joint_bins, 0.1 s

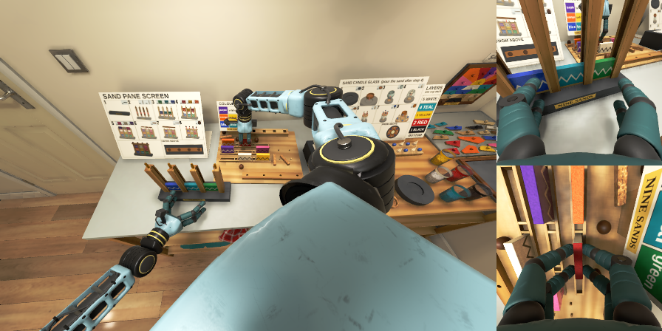R joints 58 63 -76 68 -98 70 -126, 489 -472 56, 0 0 -100, 65 -76 0, 7, tips 19 -13 130, 19 10 131, -19 11 131, -19 -12 131. L joints 48 32 -99 91 69 11 73, 429 -85 71, 34 -89 -30, -93 -36 0, 110, tips 19 63 131, 19 -63 131, -19 -63 131, -19 63 131. Torso joints 771. Base. Head -49 55. Camera 101 -56 660, 37 -42 -82, -75 -66 0

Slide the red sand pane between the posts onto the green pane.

129 129 128 130 128 129 129 0 128 128 128 128 128 128 128 128 128 128 128 128 126 129 130 130 129 128 126 250 128 128 128 128 128 128 128 128 128 128 128 128 128 128 128 128 128 128
